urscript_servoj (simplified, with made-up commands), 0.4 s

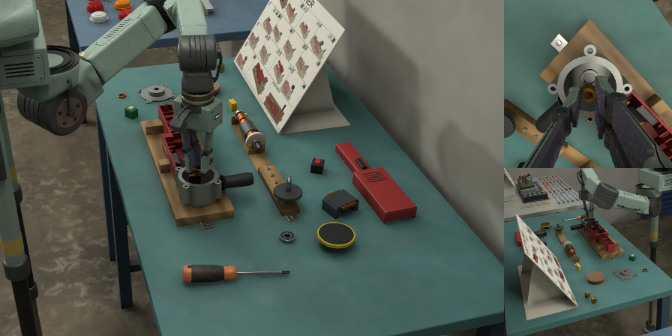R joints -33 111 68 128 61 94 36, 494 -204 111, 1 0 -100, -70 72 0, 15. Torso joints 617. Base. Camera 178 -1494 974, 26 79 -55, 95 -30 3
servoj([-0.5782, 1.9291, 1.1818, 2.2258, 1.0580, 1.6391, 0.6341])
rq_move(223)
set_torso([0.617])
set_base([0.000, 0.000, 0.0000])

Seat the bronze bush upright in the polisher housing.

servoj([-0.5689, 1.8882, 1.1889, 2.2417, 1.0875, 1.6548, 0.6052])
rq_move(240)
